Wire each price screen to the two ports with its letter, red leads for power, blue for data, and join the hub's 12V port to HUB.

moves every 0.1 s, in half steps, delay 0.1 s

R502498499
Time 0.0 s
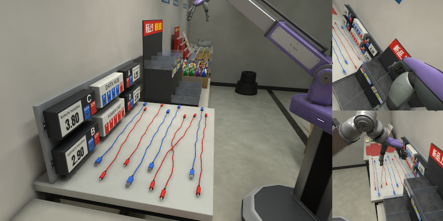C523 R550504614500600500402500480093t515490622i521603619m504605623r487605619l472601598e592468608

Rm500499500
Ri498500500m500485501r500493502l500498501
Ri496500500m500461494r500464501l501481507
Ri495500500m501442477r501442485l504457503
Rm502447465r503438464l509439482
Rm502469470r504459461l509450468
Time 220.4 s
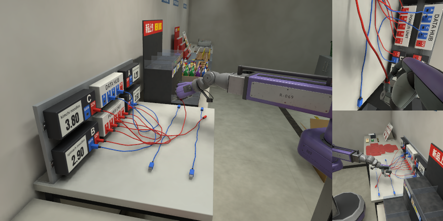C523 R520600527480561577405509469000t517536604i519558604m507533571r492529564l482531557e572563483

R450466491498458501500
R450466491498460501500
R448466493498458501500
R451466493498458501500
R451466493496458501500
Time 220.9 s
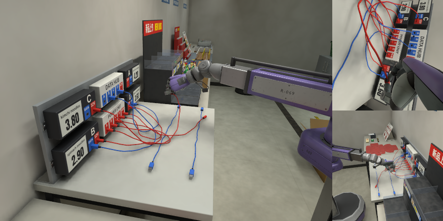C523 R506591524454561565423508437000t517536604i519558604m507533570r492529564l483531557e565556494

R450466491497460500500
R451466493498460501500
R449470494498460501500
R446478497497460500500
R440486502497460500500
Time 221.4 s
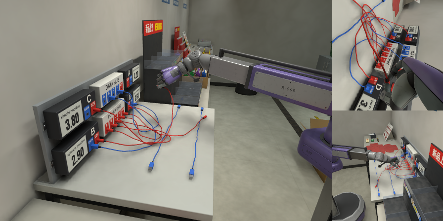C523 R492583522435562544449507414000t517536604i519558604m507533570r492529564l483531557e553549508

R440494504497462500500
R447502507497468500500
R463504504500478500500
R481502502500490500500
R497500500t501503498i501496498
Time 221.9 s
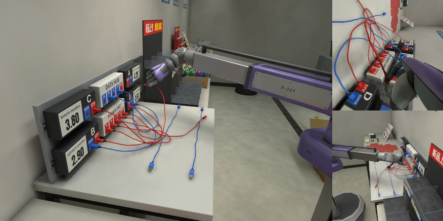C523 R479583522426562524474506404000t517536604i519558604m507533570r492529564l483531557e539549520

Rt500501498i500498499m500500502r500501500l501500502
Rm500500504r500501501l501500503
Rm500500505r500501502l501501504
Rt500501499r499500502l501501504
hold
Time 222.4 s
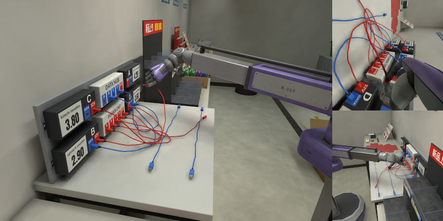C523 R479583523426563524474506404000t518536604i519559604m507532574r492530566l483531559e539549520

R503496498
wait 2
Rm500501501r500500499l501500502
hold
B501500500
B509496500
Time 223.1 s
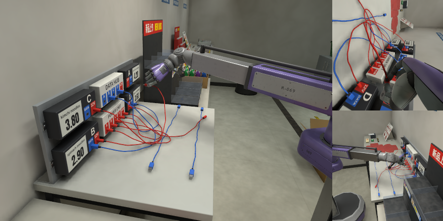C523 R479583522426563524474506404000t518536604i519559604m507533576r492529568l483531561e539549520

B521491500
B530487500
B529488500
B518492500
hold
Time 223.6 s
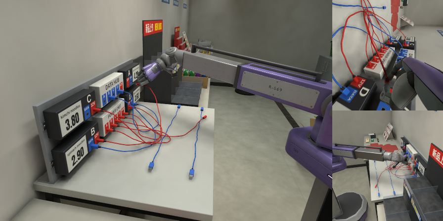C523 R466584525426563524474506404000t518536604i519559604m507533576r492529568l483531561e526549522

hold
hold
hold
hold
hold
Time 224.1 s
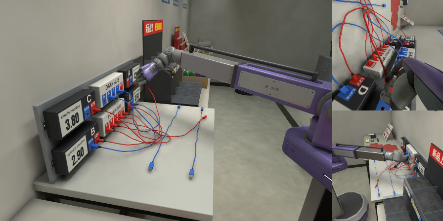C523 R467583525426563524474506404000t518536604i519559604m507533576r492529568l483531561e526549522

hold
R490498500t500502499i501495498m500500501r500500499
R478496502499498498500t500504497i501493496m500500499r500500498l501500500
R472496504t500505497m500499497r500500496l501500498
R474496506499498496500t500506497i501492496m500499496l501500497
R480498503500498497500m500499496r500500496
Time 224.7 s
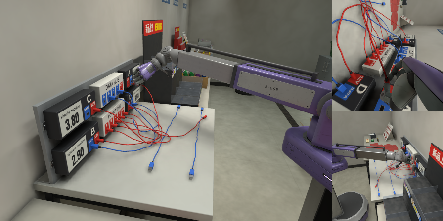C523 R462583526426564523475505403000t518536604i519558604m507533574r492529567l483531560e521548524

R486498501m500500497r500500497
R493498501
R496498498
R496498498
R496498498
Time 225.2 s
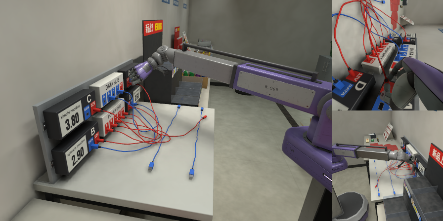C523 R459583526427564522475506403000t518536604i519558604m507533571r492529565l483531558e518548525

Rt500507496m500500499r499500498l500500499
Rt501509495i502492495
Rt500510494i502490494
Rt501512493i503489493
Rt501513492i503488492
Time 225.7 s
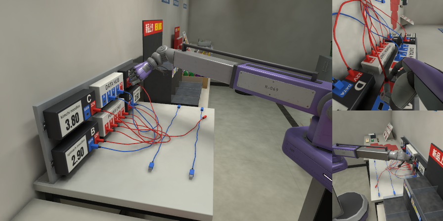C523 R459583527427564522475506403000t518536604i519557604m507533570r492529564l482531556e518548525

R497498500t502518488i504485489l501500501
R494500499t502519487i504484488
R493500498t502520486i504484488
R493500498
R492500499
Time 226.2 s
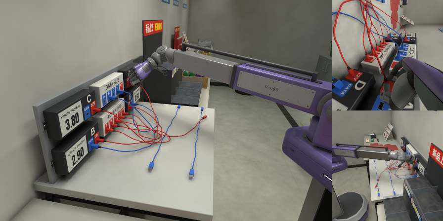C523 R458583527427564522475506403000t519536605i519556603m507533570r492529564l482531557e517548525

R490500500
R490500500
hold
Rt500520485i503485490
hold
